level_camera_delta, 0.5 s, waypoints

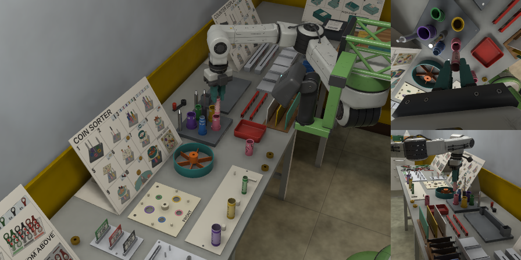R 75 918 1360, 0 100 0, 91 0 42, 20. Base. Camera 1098, -1 62 78, 100 1 0

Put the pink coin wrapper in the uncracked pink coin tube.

R498511513501501500494 B500500500
